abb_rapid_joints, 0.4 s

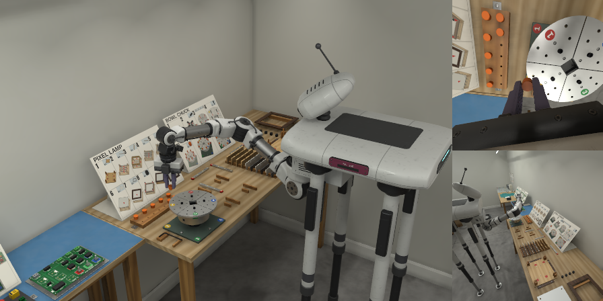R joints 17 112 -82 87 -69 98 143, 706 262 1038, 1 -1 -100, -94 -34 0, 19. Torso joints 581. Base. Camera -488 1559 2063, 51 -73 -45, -82 -57 -2
MoveAbsJ [17.2,111.6,-82.4,87.1,-69.0,98.4,143.0], vmax, fine, tool0;
g_MoveTo 18.6;
Set_torso [580.7];
Set_base [0.0,0.0,0.0];

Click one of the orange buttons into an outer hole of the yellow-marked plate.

MoveAbsJ [17.4,110.3,-83.6,91.2,-69.6,95.8,146.2], vmax, fine, tool0;
g_MoveTo 0.4;
